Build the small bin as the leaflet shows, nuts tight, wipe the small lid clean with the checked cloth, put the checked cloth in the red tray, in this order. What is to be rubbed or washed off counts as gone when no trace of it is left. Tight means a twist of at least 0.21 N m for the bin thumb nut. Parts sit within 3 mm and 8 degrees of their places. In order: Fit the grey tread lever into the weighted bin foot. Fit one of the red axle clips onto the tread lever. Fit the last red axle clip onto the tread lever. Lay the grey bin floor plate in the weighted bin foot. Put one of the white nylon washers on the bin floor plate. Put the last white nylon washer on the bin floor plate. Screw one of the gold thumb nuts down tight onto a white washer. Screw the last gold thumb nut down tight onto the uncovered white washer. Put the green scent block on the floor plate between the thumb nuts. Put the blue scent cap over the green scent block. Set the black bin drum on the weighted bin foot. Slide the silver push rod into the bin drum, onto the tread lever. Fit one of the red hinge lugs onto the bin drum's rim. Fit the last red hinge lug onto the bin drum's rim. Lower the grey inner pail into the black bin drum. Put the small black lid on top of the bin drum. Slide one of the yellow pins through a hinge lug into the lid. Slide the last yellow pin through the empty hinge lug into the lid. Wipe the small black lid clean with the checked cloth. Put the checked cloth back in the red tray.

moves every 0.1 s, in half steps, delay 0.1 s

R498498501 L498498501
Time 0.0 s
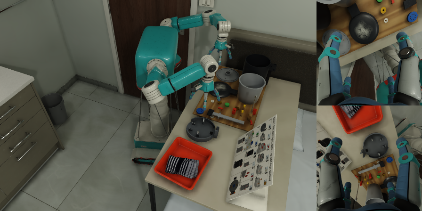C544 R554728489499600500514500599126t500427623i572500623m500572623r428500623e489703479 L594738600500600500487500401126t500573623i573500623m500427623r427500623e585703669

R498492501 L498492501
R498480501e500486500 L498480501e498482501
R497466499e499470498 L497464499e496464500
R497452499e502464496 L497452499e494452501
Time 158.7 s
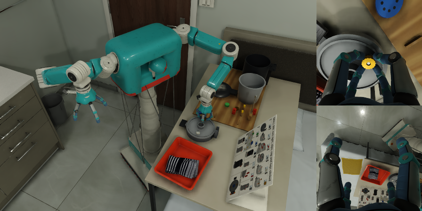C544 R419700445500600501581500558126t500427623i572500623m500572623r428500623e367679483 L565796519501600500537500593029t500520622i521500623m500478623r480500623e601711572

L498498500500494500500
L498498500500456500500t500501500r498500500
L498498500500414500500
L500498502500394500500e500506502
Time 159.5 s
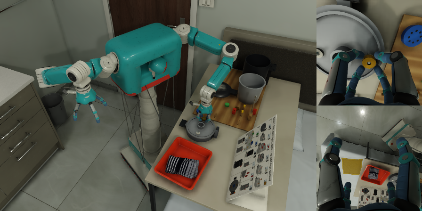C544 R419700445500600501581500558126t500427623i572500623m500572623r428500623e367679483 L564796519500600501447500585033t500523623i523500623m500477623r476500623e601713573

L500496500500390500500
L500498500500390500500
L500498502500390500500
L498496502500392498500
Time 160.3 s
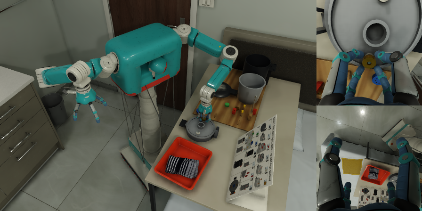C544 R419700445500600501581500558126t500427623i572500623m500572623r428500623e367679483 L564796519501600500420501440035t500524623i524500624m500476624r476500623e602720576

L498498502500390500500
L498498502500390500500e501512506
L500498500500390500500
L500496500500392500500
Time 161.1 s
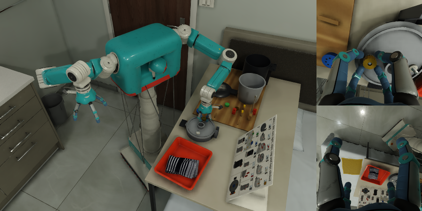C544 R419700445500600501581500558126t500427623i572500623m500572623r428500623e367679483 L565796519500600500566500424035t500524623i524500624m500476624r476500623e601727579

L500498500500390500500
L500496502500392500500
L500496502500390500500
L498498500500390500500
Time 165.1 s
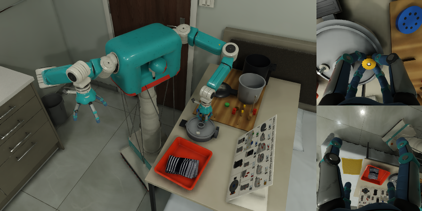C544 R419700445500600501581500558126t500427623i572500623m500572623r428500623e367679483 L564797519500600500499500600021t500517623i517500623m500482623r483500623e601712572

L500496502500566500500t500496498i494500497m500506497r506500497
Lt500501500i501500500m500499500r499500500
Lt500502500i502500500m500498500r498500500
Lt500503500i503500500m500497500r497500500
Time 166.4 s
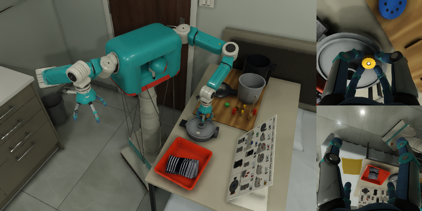C544 R419700445500600501581500558126t500427623i572500623m500572623r428500623e367679483 L565796519500600501524499597033t500523623i524500624m500477623r477500623e601711572

L500498502500390498500
L498498500498390500500
L500498500498390500500
L500496500500390500500
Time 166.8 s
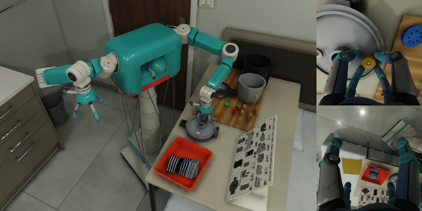C544 R419700445500600501581500558126t500427623i572500623m500572623r428500623e367679483 L564797519501600500446500584033t500523623i524500624m500477623r477500623e601713573

L500496500500392500500
L498498502500390500500e500508502
L498498502500390500500
L498496500500390500500
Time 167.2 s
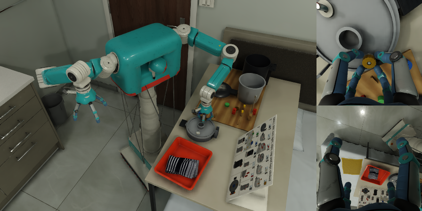C544 R419700445500600501581500558126t500427623i572500623m500572623r428500623e367679483 L564797519501600501402501518033t500523623i524500623m500477623r477500623e602716574

L500498500500390500500
L500498502500390500500
L498498502498390500500
L498498502500392500500
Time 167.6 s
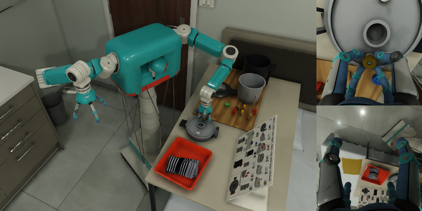C544 R419700445500600501581500558126t500427623i572500623m500572623r428500623e367679483 L565796519500600501420501440033t500523623i524500623m500477623r477500623e602719576

L500498500500390500500
L500498500500390500500
L498498500500390500500
L498496502500390500500
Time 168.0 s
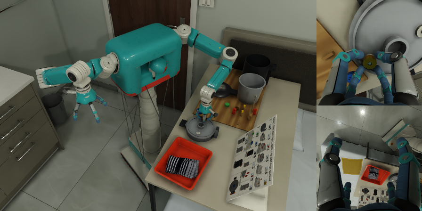C544 R419700445500600501581500558126t500427623i572500623m500572623r428500623e367679483 L564797519500600500489500401033t500523623i524500623m500477623r477500623e602723577

L500496502500390500500
L500498502500390500500
L500498500500390500500
L498498500502392500500
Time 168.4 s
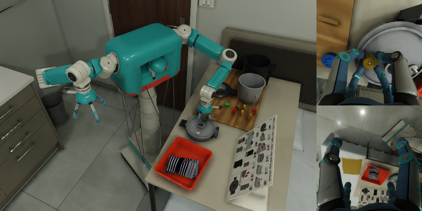C544 R419700445500600501581500558126t500427623i572500623m500572623r428500623e367679483 L565796519500600500566500425033t500523623i524500623m500477623r477500623e601728579

L498498500502390500500e494516503
L498498500500390500500
L500496500500390500500
L500498502500390500500
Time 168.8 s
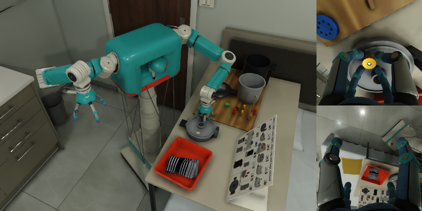C544 R419700445500600501581500558126t500427623i572500623m500572623r428500623e367679483 L564796519500600500600500496033t500523623i524500623m500477623r477500623e600732580

L500498502500398500500t500496500i495500500m500505500r505500500
L498498502500436500500t500495500i494500500r506500500
Lt500495500m500506500
L500500500t500495500i494500500m500506500r506500500
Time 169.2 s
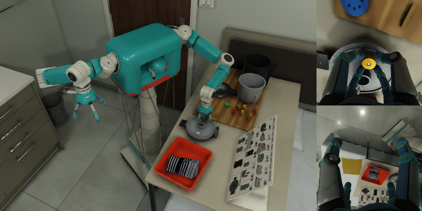C544 R419700445500600501581500558126t500427623i572500623m500572623r428500623e367679483 L564797519500600500580500560028t500520623i521500624m500479624r480500624e599737582

Lt500495500i494500499m500501499r501500499
Lt500497498i493500497m500507497r507500497
Lt500491495i485500492m500516492r515500492
L500498500500508500500t500486492i478500487m500524487r523500487
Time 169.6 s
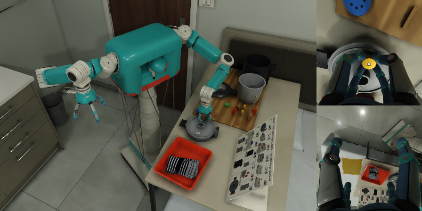C544 R419700445500600501581500558126t500427623i572500623m500572623r428500623e367679483 L564797519500600500579500561023t500518623i518500624m500481624r481500624e598737582

L500498500500544500500t500490495i483500491m500518491r518500491
L500498502500586500500m500517492r517500492
L500496502500606500500
L498496502500610498500
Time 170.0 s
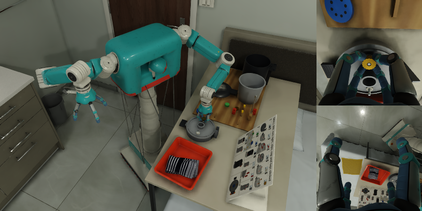C544 R419700445500600501581500558126t500427623i572500623m500572623r428500623e367679483 L564797519500600500597500523022t500517623i517500623m500482623r482500623e599735581

L498498502498610500500t500489495i483500491m500518491r518500491
L500498502500610500500t500488494i482500490m500519490r520500490
L498496502500610500500
L498496502500610500500t500486492i480500488m500521488r522500488
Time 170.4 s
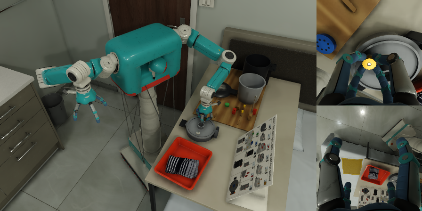C544 R419700445500600501581500558126t500427623i572500623m500572623r428500623e367679483 L564797519501600500583500444022t500517623i517500623m500482623r482500623e600730580

L498496502500610500500t500485492i478500487m500523487r523500487
L498496502500610500500
L498496502500610500500e503476492
L498496502500610500500
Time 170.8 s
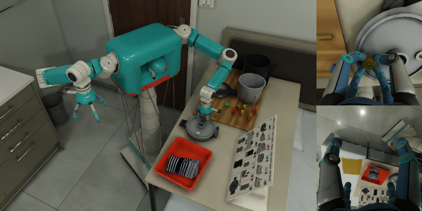C544 R419700445500600501581500558126t500427623i572500623m500572623r428500623e367679483 L564797519500600500516500401021t500517623i517500623m500482623r482500623e601725578

L500496504500610500500
L500496504500610500500
L500496504500610500500
L500496504500610500500
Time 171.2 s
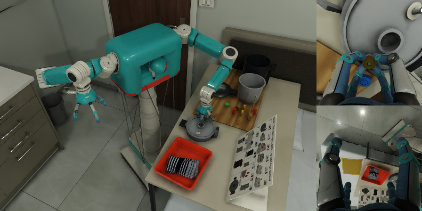C544 R419700445500600501581500558126t500427623i572500623m500572623r428500623e367679483 L564797519500600500438501422021t500517623i517500623m500482623r482500623e601721576

L500496504500610500500
L500496504500610500500
L500496504500610500500
L500496504500610500500
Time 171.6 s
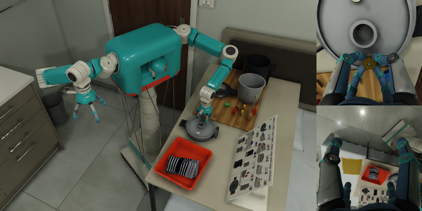C544 R419700445500600501581500558126t500427623i572500623m500572623r428500623e367679483 L564797519500600500400500492021t500517623i517500623m500482623r483500623e601718575

L500496502500610500500e499480492
L500496502500608500500
L500496502500608500500
L500496502500610500500
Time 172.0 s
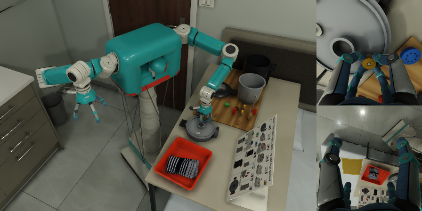C544 R419700445500600501581500558126t500427623i572500623m500572623r428500623e367679483 L564797519500600501426500567021t500517623i517500623m500482623r483500623e601714573

L500496502500610500500
L500496502500610500500
L500496502500610500500
L500496502498604500500t500489494i483500491m500517491r517500491
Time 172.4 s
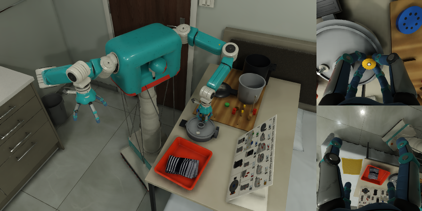C544 R419700445500600501581500558126t500427623i572500623m500572623r428500623e367679483 L564797519500600501499499600021t500517623i517500623m500482623r483500623e601712572

L500496502500564500500t500496499i494500498m500506498r506500498
L500496502500522500500t500501500i501500500m500499500r499500500
Lt500502500i502500500m500498500r498500500
Lt500503500i503500500m500497500r497500500
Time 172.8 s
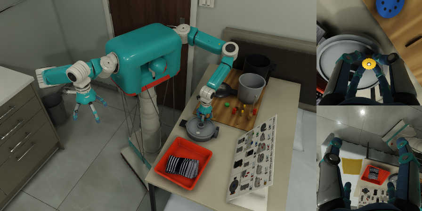C544 R419700445500600501581500558126t500427623i572500623m500572623r428500623e367679483 L564797519500600500537500593025t500518623i519500624m500480624r481500624e601711572

Lt500504500i503500500m500497500r497500500
Lt500503500
Lt500502500i503500500r497500500
Lt500501500
hold
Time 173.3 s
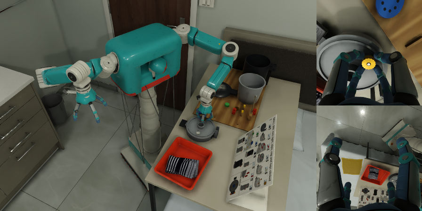C544 R419700445500600501581500558126t500427623i572500623m500572623r428500623e367679483 L564797519500600500537500593031t500522623i523500623m500478623r477500624e601711572

L500496500500494500500m500498500
L500496500500456500500
L500498500500414500500
L498498502500394500500t500501500m500500499e500506502
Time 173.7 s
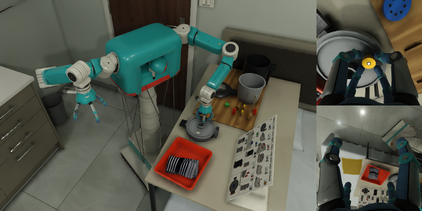C544 R419700445500600501581500558126t500427623i572500623m500572623r428500623e367679483 L564797519500600500515500599033t500523623i524500623m500476623r476500624e601711572

L498498502500390500500
L498498500500390500500
L500498502500390500500
L500498502500390500500m500500501
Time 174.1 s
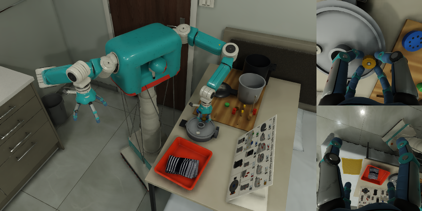C544 R419700445500600501581500558126t500427623i572500623m500572623r428500623e367679483 L564797519500600500438500579034t500523623i524500623m500476623r476500624e601713573

L500496500500390500500
L498496500500390500500
L498498502500390500500
L498498502500390500500
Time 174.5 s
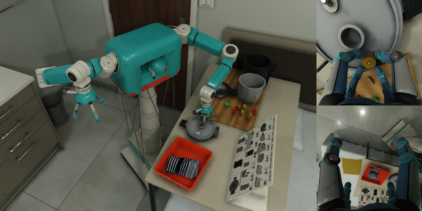C544 R419700445500600501581500558126t500427623i572500623m500572623r428500623e367679483 L564797519500600500400500498034t500524623i523500623m500476624r476500624e602717575

L500498500500390500500
L500498500500390500500
L500498502500390500500e500510504
L500498502500390500500
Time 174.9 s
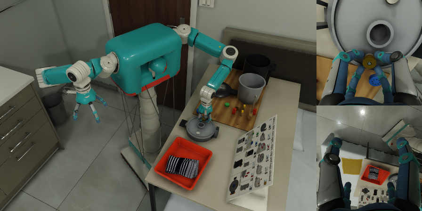C544 R419700445500600501581500558126t500427623i572500623m500572623r428500623e367679483 L564797519500600500426500432034t500524623i523500623m500476624r476500624e602720576

L500496500500390500500
L498496500500390500500
L498498502500392500500
L498498502500390500500
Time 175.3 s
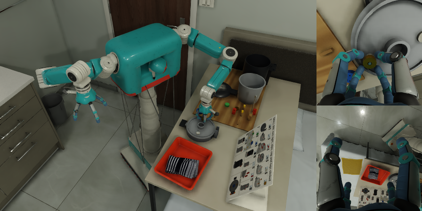C544 R419700445500600501581500558126t500427623i572500623m500572623r428500623e367679483 L564797519500600500499500400034t500524623i523500623m500476624r476500624e602723577

L500498502500390500500
L500498500500390500500
L498498500500390500500
L498498500500390500500
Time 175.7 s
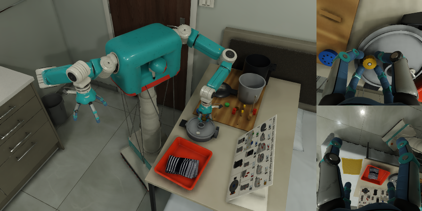C544 R419700445500600501581500558126t500427623i572500623m500572623r428500623e367679483 L565797519500600500573500432034t500524623i523500623m500476624r476500624e601727579

L498496500500390500500
L500498502502390500500
L500498500500390500500
L500498500500392500500e495518507
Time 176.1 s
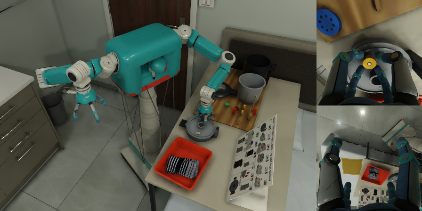C544 R419700445500600501581500558126t500427623i572500623m500572623r428500623e367679483 L564797519501600500600499507034t500524623i523500623m500476624r476500623e600732581

L498498502500398500500t500496500i495500500m500505500r505500500
L498498500500436500500t500495500m500506500
L498500502500476500500i494500500m500506500r506500500
L500498502500496500500t500495500i494500499m500506499r506500499
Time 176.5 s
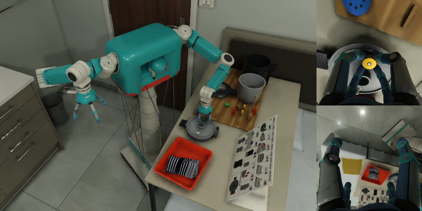C544 R419700445500600501581500558126t500427623i572500623m500572623r428500623e367679483 L564797519501600500579499562026t500520623i520500623m500480624r480500624e599736582

L500498502t500497500i494500499m500502499r501500499
Lt500495498i492500496m500510496r509500496
Lt500490494i484500491m500518490r517500491
L500498500500508500500t500489494i484500491m500519490r518500491
L500498500500546500500t500490495m500518491
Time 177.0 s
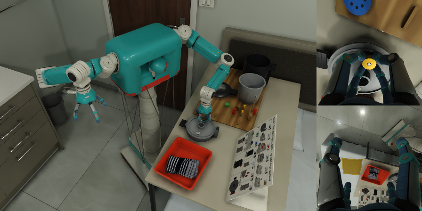C544 R419700445500600501581500558126t500427623i572500623m500572623r428500623e367679483 L564797519501600500579499561022t500517623i517500623m500482623r482500623e599736582

L500496502500586500500
L500496502500606500500r516500492
L500496502500610500500t500490495i484500492m500518491r518500492
L500496502500610500500i485500492m500517491r516500492
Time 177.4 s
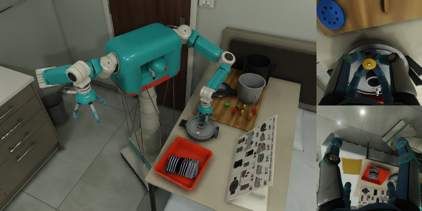C544 R419700445500600501581500558126t500427623i572500623m500572623r428500623e367679483 L564797519500600501600500503022t500517623i517500623m500482623r482500623e600733581

L500496502500610500500
L500496502500610500500i484500492m500518491r518500491
L500496502498610500500t500488494i482500491m500520490r520500490
L498496502498610500500t500486493i480500489m500522488r522500488
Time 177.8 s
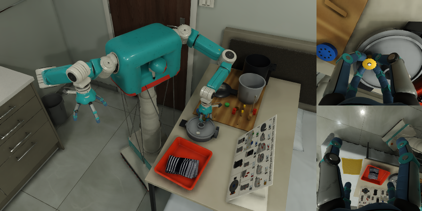C544 R419700445500600501581500558126t500427623i572500623m500572623r428500623e367679483 L564797519500600501570500429022t500517622i517500623m500482623r482500623e601728579

L498496502500612500500t500486492i479500488m500523487r523500487
L500496502500610498500
L500496502500610498500
L500496502500610500500e503474492
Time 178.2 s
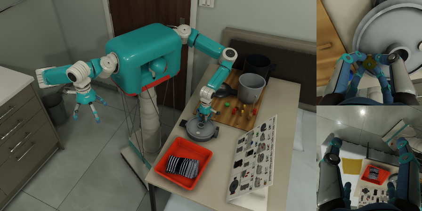C544 R419700445500600501581500558126t500427623i572500623m500572623r428500623e367679483 L564797519501600500495500400021t500517622i517500623m500483623r482500623e601724578

L500496502500610500500
L500496502500610500500
L500496502500610500500
L500496502500612500500
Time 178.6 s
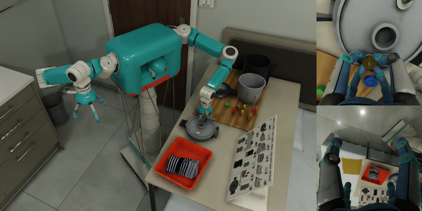C544 R419700445500600501581500558126t500427623i572500623m500572623r428500623e367679483 L564797519501600500424501436021t500517622i517500623m500483623r482500623e601720576

L500496502500612500500t500487493i481500490m499520489r520500489
L500496502500610500500t500485492i479500488m499522487r522500487
L500496504500610500500
L500496504500612500500
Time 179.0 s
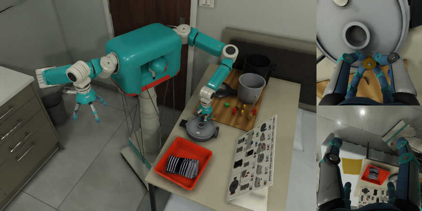C544 R419700445500600501581500558126t500427623i572500623m500572623r428500623e367679483 L564797519501600500401500512021t500518622i517500623m500483623r482500623e601717574

L500496502500612500500i478500488r522500488
L500496502500612500500
L498496502500612500500
L498496502500612500500
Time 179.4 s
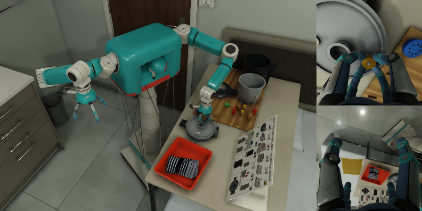C544 R419700445500600501581500558126t500427623i572500623m500572623r428500623e367679483 L565797519500600500441500581021t500518622i518500623m500483623r483500622e601714573

L498496502500614500500i476500487m500522488r520500489
L496496502500614500500i475500485r518500490
L496496502500606500500i476500486e497484492
L496498502500568500500
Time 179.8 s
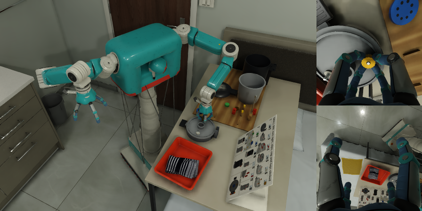C544 R419700445500600501581500558126t500427623i572500623m500572623r428500623e367679483 L565797519500600500519500598021t500517622i519500623m500482623r484500622e601711572

hold
Li477500487r520500489
hold
Lt500489494i481500490m501519490r517500491
Lt500496498i492500497m500507497r507500497
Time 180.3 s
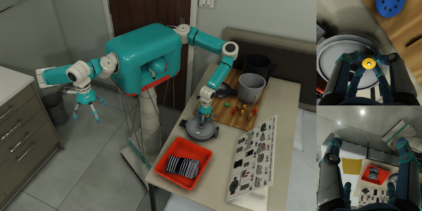C544 R419700445500600501581500558126t500427623i572500623m500572623r428500623e367679483 L564797519501600500537500593022t500517622i518500623m500482623r483500622e601710571

Lt500501500i501500500m500499500r499500500
Lt500502500i502500500m500498500r498500500
Lt500503500i503500500m500497500r497500500
Lt500503500i503500500m500497500r497500500
hold
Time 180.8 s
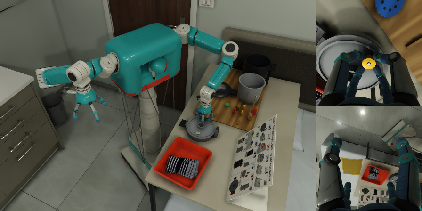C544 R419700445500600501581500558126t500427623i572500623m500572623r428500623e367679483 L564797519501600500538500593028t500520622i521500623m500479623r480500623e601710571

Lm500498500r498500500
L498494502m500498500
L498476502m500497500
L500456500m500498500r499500500
L500462500t500501500i501500500m500499500r499500500
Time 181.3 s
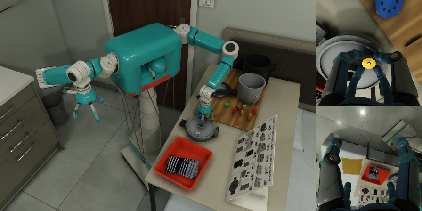C544 R419700445500600501581500558126t500427623i572500623m500572623r428500623e367679483 L564795519501600500538500593032t500522622i523500623m500477623r478500623e601709572

hold
Lt500501501
Lt500501501
L500496502500496500500t500504501i504500500m500497500r496500501
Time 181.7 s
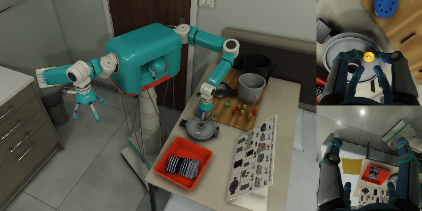C544 R419700445500600501581500558126t500427623i572500623m500572623r428500623e367679483 L565791519501600500538500593034t500523623i524500623m500476623r477500623e602706572

L509490507498464500500t500505500i505500500m500495500r494500500
L519480512496428498500t500505500m500496500
L532476519496408498500
L544474524494404499500
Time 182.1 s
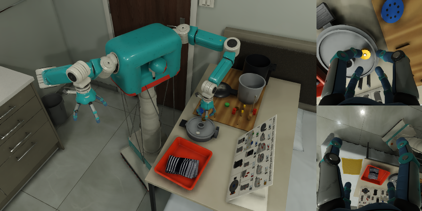C544 R419700445500600501581500558126t500427623i572500623m500572623r428500623e367679483 L568788521502600498503502600043t500528623i528500623m500472623r472500623e603705575

L553472529494404501500
L559470532494404503500e526476558
L564470534492404503500
L566468534492404503500
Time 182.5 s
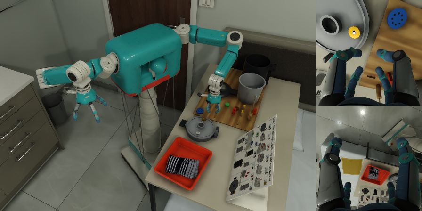C544 R419700445500600501581500558126t500427623i572500623m500572623r428500623e368679483 L580783527503600495436506577044t500529623i528500623m500472623r471500623e609701586

L568470536492404503500
L570472537492404503500
L570474537490404505500
L570476537491404507500
